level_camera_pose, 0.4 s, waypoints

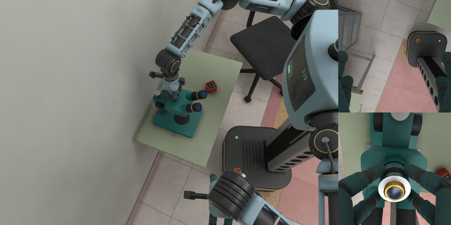R -60 854 488, 2 100 1, 29 -2 96, 21, tips 19 -19 129, 19 19 130, -19 19 130, -19 -20 130. L 72 678 39, 0 100 0, 10 0 99, 112, tips 19 66 131, 19 -66 131, -19 -66 131, -19 66 131. Base. Camera 1124, -9 90 42, 100 10 0
R485713372502600501529498596021t500500500i500500500m500500500r500500500 L518669260500600500510500599112t500500500i500500500m500500500r500500500 B500500500

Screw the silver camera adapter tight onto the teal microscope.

R485714372501600502446498584022t500499500m500501500
